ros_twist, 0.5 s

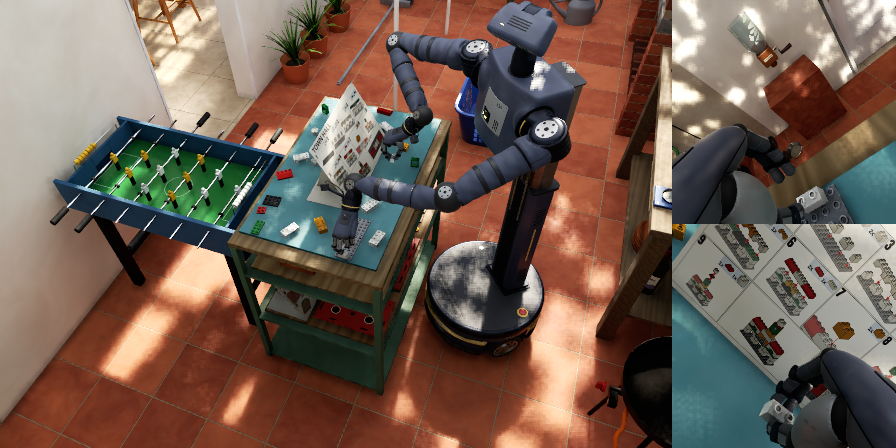R 365 -251 970, 0 0 -100, 87 -49 0, 10, tips 15 34 124, 23 60 125, 6 59 125, -10 42 56, -22 41 51. L 681 88 963, 1 4 -100, -64 -77 -4, 27, tips 15 -26 125, 23 -68 125, 7 -68 126, -10 -40 66, -22 -39 60. Base. Camera 958 1229 2437, -15 -64 -76, -95 30 -7

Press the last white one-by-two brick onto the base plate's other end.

right_twist: {linear: {x: 0.152, y: 0.231, z: 0.010}, angular: {x: -0.01, y: 0.00, z: 1.20}}
right_gripper: {position: 0.000}
right_thumb: {thumb_x: 0.000, thumb_y: -0.001, thumb_z: 0.002}
right_index: {index_x: 0.000, index_y: 0.002, index_z: 0.002}
right_middle: {middle_x: 0.000, middle_y: 0.000, middle_z: 0.000}
right_ring: {ring_x: 0.000, ring_y: 0.004, ring_z: -0.003}
right_little: {little_x: -0.001, little_y: 0.003, little_z: -0.001}
left_twist: {linear: {x: 0.000, y: 0.000, z: 0.000}, angular: {x: 0.00, y: 0.00, z: 0.00}}
left_gripper: {position: 0.027}
left_thumb: {thumb_x: 0.000, thumb_y: 0.000, thumb_z: 0.000}
left_index: {index_x: 0.000, index_y: 0.000, index_z: 0.000}
left_middle: {middle_x: 0.000, middle_y: 0.000, middle_z: 0.000}
left_ring: {ring_x: 0.000, ring_y: 0.000, ring_z: 0.000}
left_little: {little_x: 0.000, little_y: 0.000, little_z: 0.000}
cmd_vel: {linear: {x: 0.000, y: 0.000}, angular: {z: 0.000}}
